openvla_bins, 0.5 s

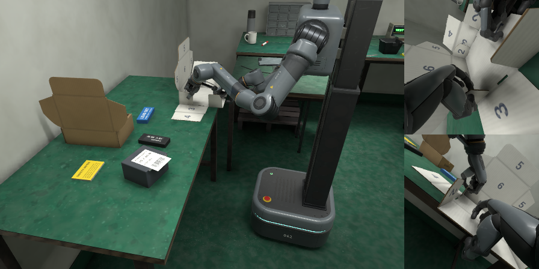R 102 -183 1520, -39 75 54, -91 -39 -11, 29, tips 17 15 108, 27 78 109, 6 44 75, -13 40 67. L -72 -192 1456, -49 71 50, -6 55 -83, 0, tips 17 -37 107, 24 -51 107, 6 -45 64, -14 -43 57. Base. Camera 662, -2 -84 -54

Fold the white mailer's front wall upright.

112 112 122 128 128 128 54 129 134 127 128 122 126 128 128 126 128 128 127 128 129 129 128 128 128 0 128 128 128 128 128 128 128 128 128 128 128 128 128 128 128
